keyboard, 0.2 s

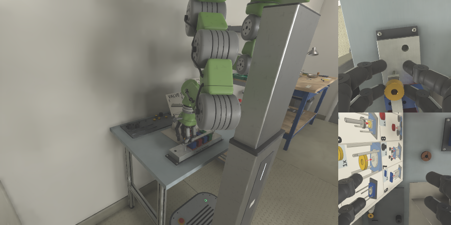R 342 268 1340, 0 100 0, 64 0 -77, 81, tips 18 -49 147, 18 49 147, -18 49 147, -18 -49 147. L 92 446 697, -7 100 -4, -52 0 85, 20, tips 19 18 146, 18 -18 147, -18 -19 147, -18 19 147. Base. Camera 551, 2 40 92, 100 -4 0

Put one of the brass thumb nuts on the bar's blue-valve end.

L> a1 z7 thumb 0 5 0 index 0 -6 0 middle 0 -6 1 ring 0 6 1
